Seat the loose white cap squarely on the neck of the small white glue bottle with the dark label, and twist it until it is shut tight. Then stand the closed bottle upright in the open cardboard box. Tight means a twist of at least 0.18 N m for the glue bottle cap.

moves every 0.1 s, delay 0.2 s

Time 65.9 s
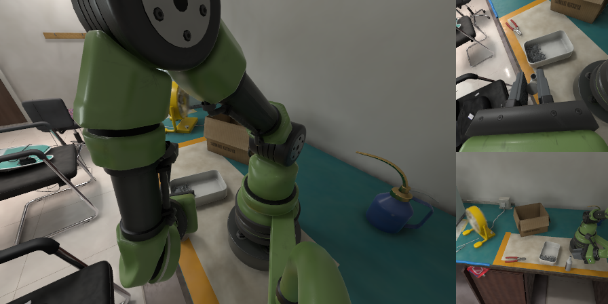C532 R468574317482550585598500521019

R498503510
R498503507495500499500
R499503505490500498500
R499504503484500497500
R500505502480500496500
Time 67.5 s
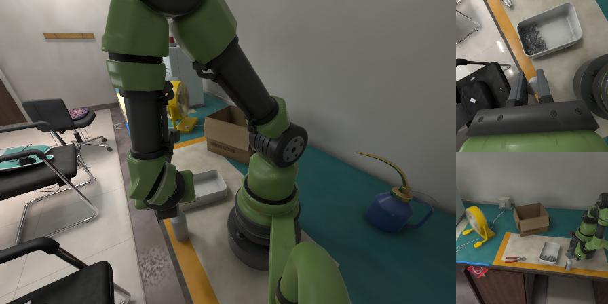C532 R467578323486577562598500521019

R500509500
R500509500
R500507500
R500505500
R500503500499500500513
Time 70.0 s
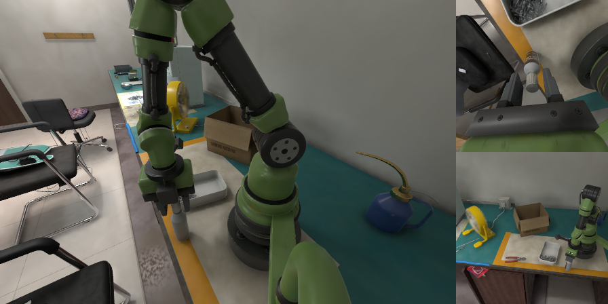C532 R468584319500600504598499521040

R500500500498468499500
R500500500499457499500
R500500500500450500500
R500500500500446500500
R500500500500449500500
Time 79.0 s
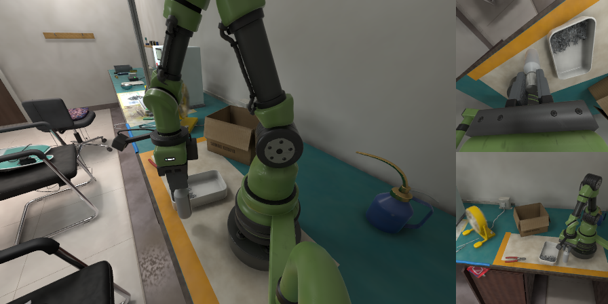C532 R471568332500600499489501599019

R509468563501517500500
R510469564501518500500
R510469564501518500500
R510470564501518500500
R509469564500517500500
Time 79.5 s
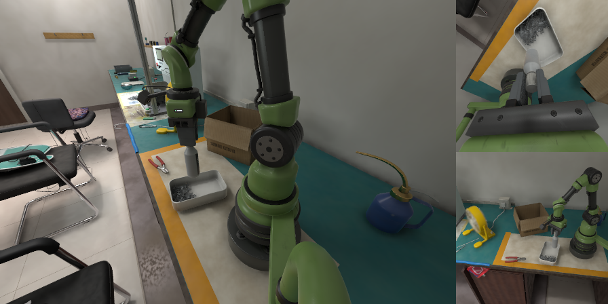C532 R474556355500600500510500599019

R509470564500517500500
R512472562500518500500
R515476561501519500500
R520481558501521500500
R524487555501522500500
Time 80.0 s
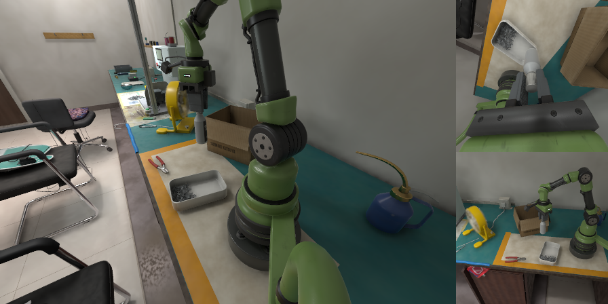C532 R478544380500600499535501594019

R529492552501523500500
R532495550501523500500
R534497550500524499500
R534498549500524500500
R532499545500522500500
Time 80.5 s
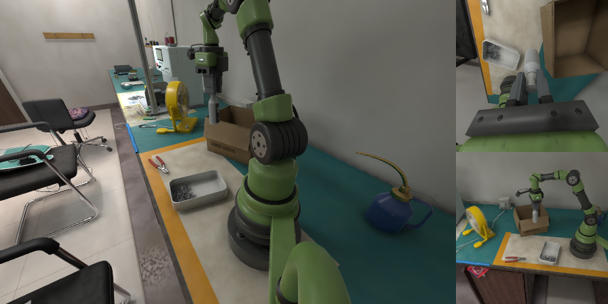C532 R489540401500600500562500579019

R528499540501520500500
R522499531501515500500
R515499522501511500500
R509500513
R504500506
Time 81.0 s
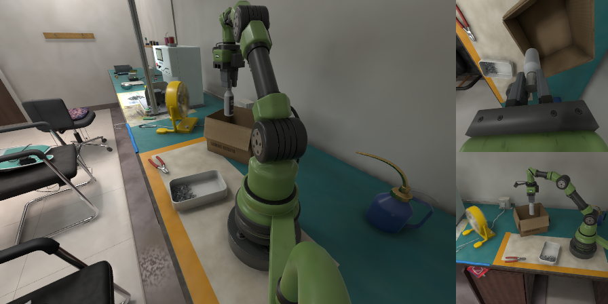C532 R500539418500600500581500559019

hold
hold
hold
R499506503
R499514506
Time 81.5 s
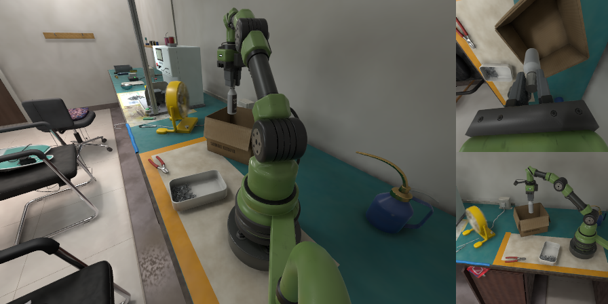C532 R502539420500600500583500556019

R498529512
R497541517
R496551521
R496556522500500500500
R496559520
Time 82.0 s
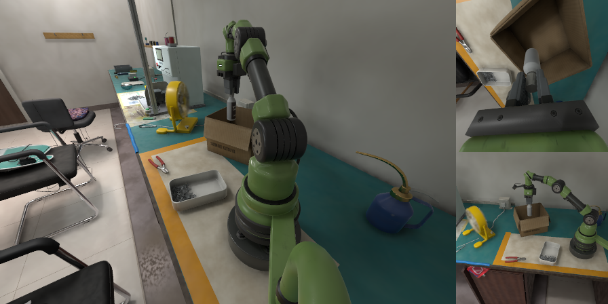C532 R501551425500600500583500556019

R497560516
R498558510
R499553506
R500542502
R500531501
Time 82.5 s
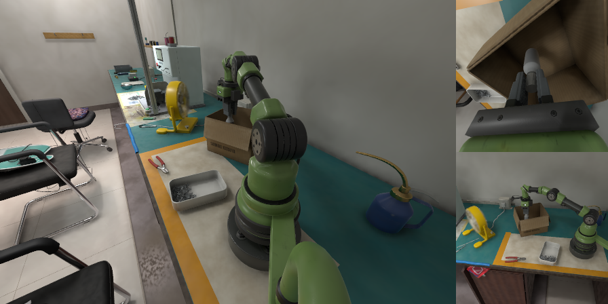C532 R500574431500600500583500556019

R500519500
R500511500
hold
hold
R500501500
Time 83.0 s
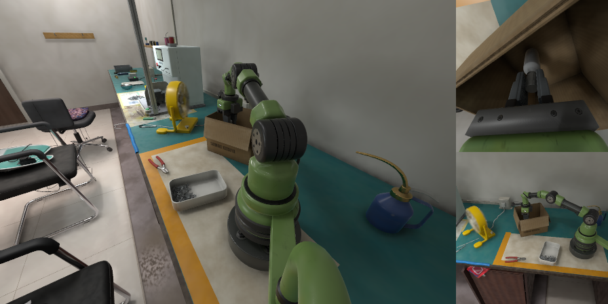C532 R500583431500600500583500556019

hold
hold
R500501500500500500525
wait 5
R500497500
R500492500
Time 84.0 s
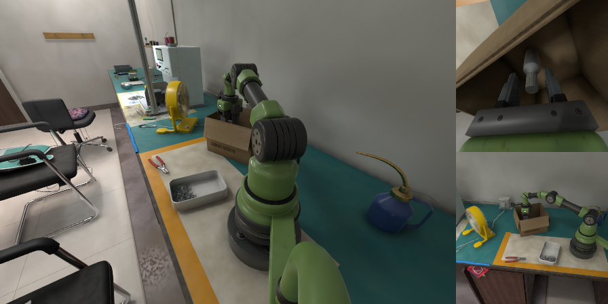C532 R500583431500600500583500556044

R500481499
R501468497
R501457493
R502449489
R502452488
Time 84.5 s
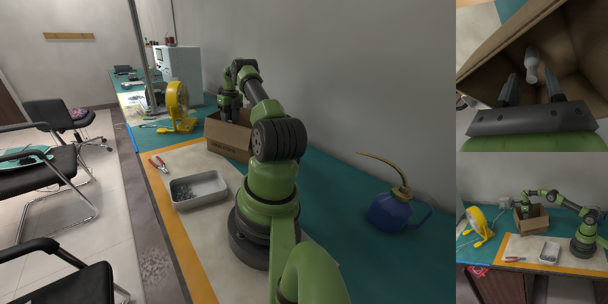C532 R500575430500600500583500556044

R502461489
R501474492
R501486495
hold
hold
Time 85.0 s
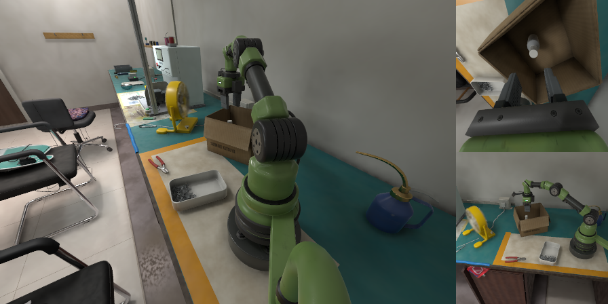C532 R501560426500600500583500556044

hold
hold
hold
hold
hold
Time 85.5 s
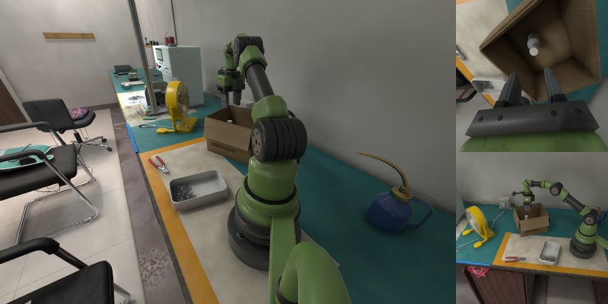C532 R501559426500600500583500556044

hold
hold
hold
hold
hold
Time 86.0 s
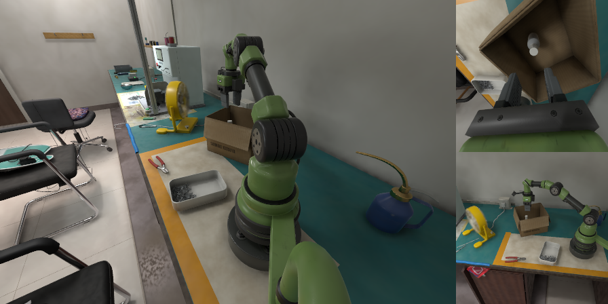C532 R501560426500600500583500556044

done
